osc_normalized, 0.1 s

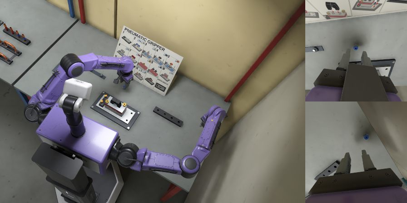R 469 -566 91, -1 1 -100, -57 -82 -1, 36. L 530 -6 78, 0 0 -100, -38 -93 0, 36. Base. Camera -275 -341 1547, 46 8 -88, 40 -91 13

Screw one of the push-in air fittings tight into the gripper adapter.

[0.013, -0.062, -0.011, 0.000, 0.002, 0.014, 0.24, 0.000, 0.000, 0.000, 0.000, 0.000, 0.000, 0.23, 0.000, 0.000, 0.000]
